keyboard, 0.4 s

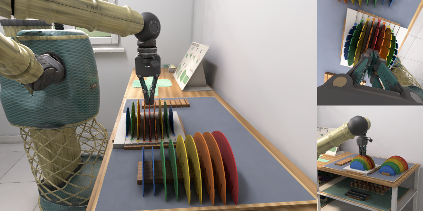R -35 228 624, 1 100 0, -100 1 -6, 2. Camera 364, 0 38 93, 100 1 0

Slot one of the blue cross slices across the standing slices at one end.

> z11
